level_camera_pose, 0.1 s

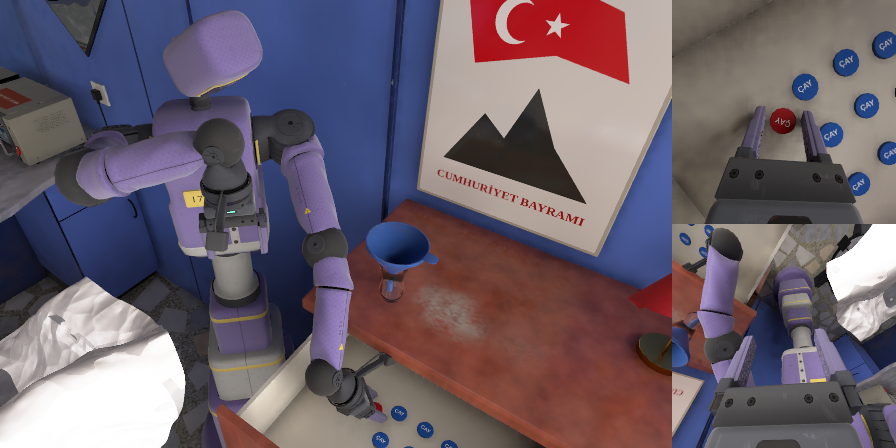R -151 483 542, 0 100 0, -99 0 -16, 68. L 76 859 500, 55 82 17, 30 0 -95, 41. Camera 873, 0 63 78, 100 0 0
R462621386500600500401500484068 L519715375555582517530500405041

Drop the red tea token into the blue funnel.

L519715375555582517530500405001
